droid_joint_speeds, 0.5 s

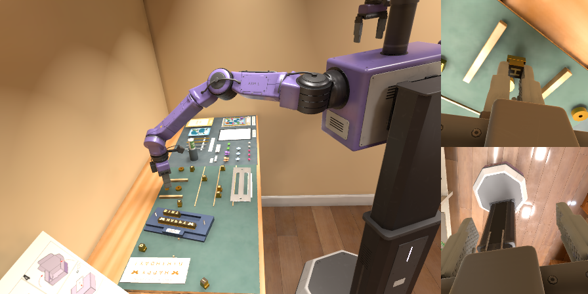R joints 152 50 65 110 -1 -127 101, 377 -194 498, 0 0 -100, 0 -100 0, 94. L joints 100 42 -41 56 63 -62 32, 349 724 60, 0 -1 -100, 100 7 0, 15. Torso joints 826. Base. Camera -594 673 729, 85 -17 -50, -26 -96 -11

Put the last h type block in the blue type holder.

[-0.01, 0.00, 0.00, 0.00, -0.01, 0.01, 0.00, 0.00, 0.57, 0.01, -0.36, 0.84, -0.01, 0.40, -1.46, 1.00, 0.003, 0.000, 0.000, 0.000]
